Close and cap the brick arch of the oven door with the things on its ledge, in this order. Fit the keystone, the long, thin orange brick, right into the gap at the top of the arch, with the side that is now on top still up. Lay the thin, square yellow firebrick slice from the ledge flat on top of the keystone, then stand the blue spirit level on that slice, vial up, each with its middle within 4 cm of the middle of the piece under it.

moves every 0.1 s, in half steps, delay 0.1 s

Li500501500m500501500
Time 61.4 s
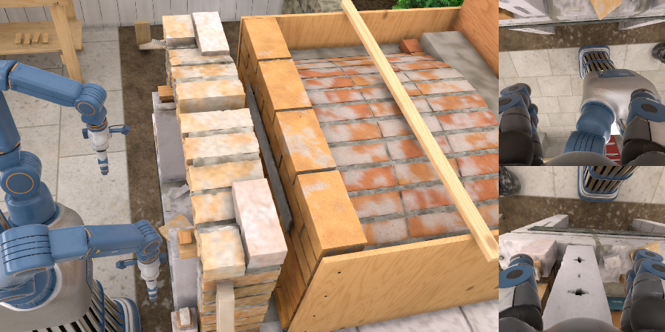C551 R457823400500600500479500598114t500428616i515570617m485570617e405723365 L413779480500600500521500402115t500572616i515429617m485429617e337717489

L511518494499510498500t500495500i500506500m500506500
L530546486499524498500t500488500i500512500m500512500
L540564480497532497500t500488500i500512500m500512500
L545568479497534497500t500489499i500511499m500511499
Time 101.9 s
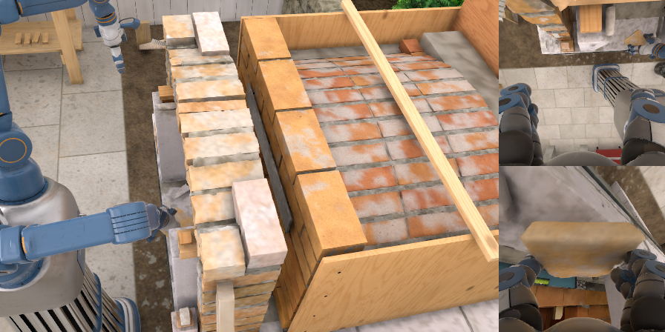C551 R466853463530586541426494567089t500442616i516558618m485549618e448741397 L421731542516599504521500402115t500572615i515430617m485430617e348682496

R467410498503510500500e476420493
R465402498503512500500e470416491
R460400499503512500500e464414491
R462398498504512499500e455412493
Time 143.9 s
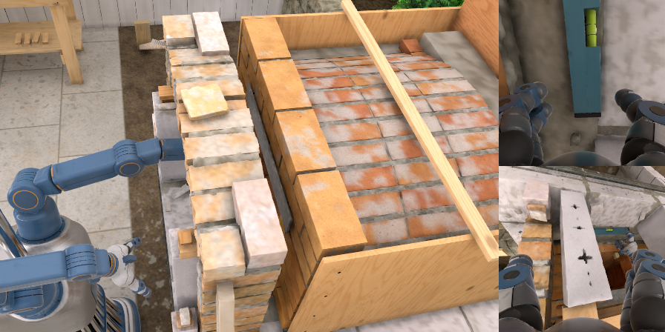C551 R452791389547581535463482591114t500428615i515571617m485571618e352744348 L506858502508598484403504475080t500552616i515450618m485449618e428799489

hold
L496518498498498501500
L492534496500496503500
L495536497
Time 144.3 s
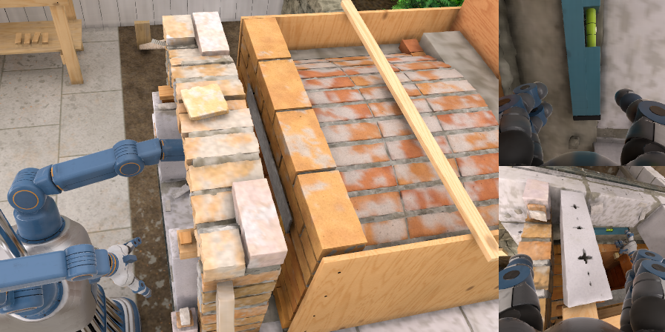C551 R452791389547581535463482591114t500428615i515571617m485571618e352744348 L505863502507598484404502473080t500552616i515450618m485449618e428799489

L499530498
L497526500
L497524500
L500522500
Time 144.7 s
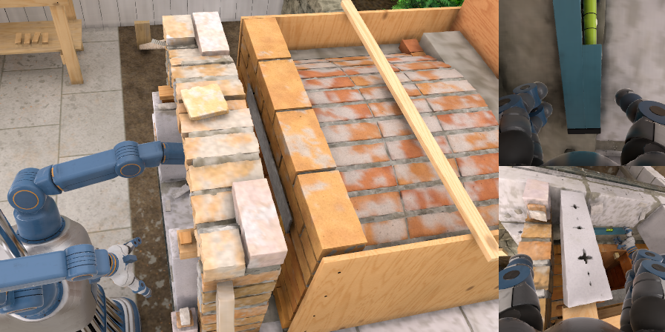C551 R452791389547581535463482591114t500428615i515571617m485571618e352744348 L505869502507598484404502473080t500552616i515450618m485449618e428800489

L500522500
L500514500
hold
hold
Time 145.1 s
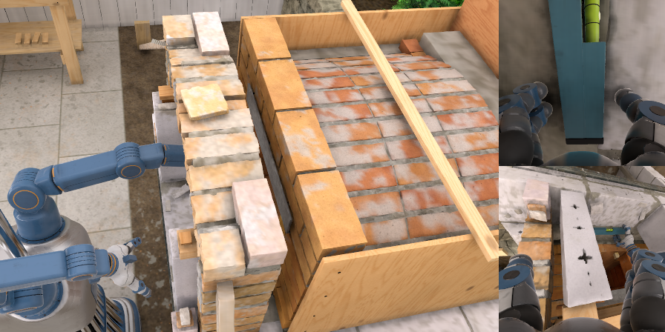C551 R452791389547581535463482591114t500428615i515571617m485571618e352744348 L505871502507598484404503473080t500552616i515450618m485449618e429802489

hold
Lt500495500i500505500m500505500
hold
Lt500495500
Lt500495500i500505500m500505500
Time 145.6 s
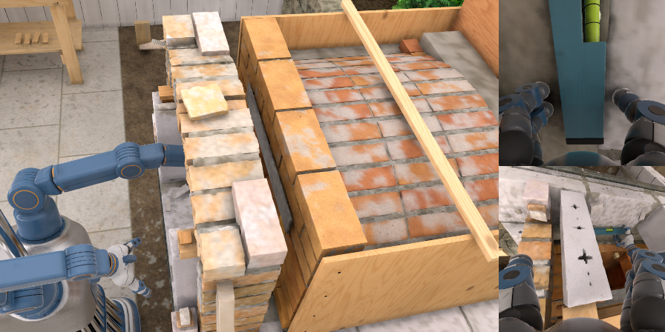C551 R452791389547581535463482591114t500428615i515571617m485571618e352744348 L505871502507598484404503473074t500548616i515453618m485451617e429802489

Lt500495500i500505500
Lt500495500i500505500m500505500
Lt500495500i500505500
Lt500495500i500505500m499505500
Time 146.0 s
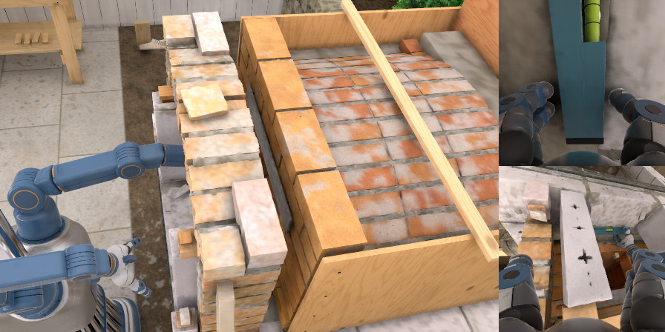C551 R452791389547581535463482591114t500428615i515571617m485571618e352744348 L505871502507598484404503473065t500543616i515458618m485453617e429802489

Lt500495500i500505500m499505500
Lt500495500i500505500
Lt500495500i500505500m500505500
Lt500495500i500505500m500505500
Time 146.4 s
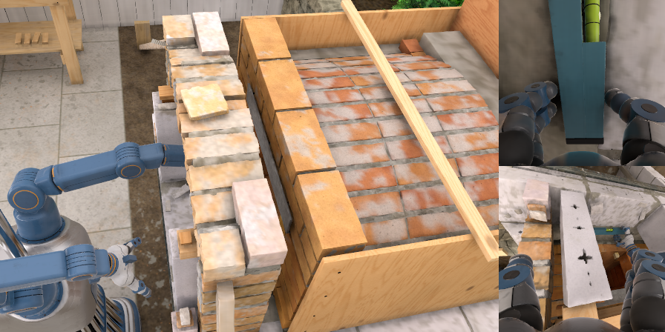C551 R452791389547581535463482591114t500428615i515571617m485571618e352744348 L505871502507598484404503473056t500538616i515463618m485455617e429802489

Lt500495500i500505500m500505500
Lt500501500i500506500m500505500
Lt500501500i500501500m500505500
Lm500505500
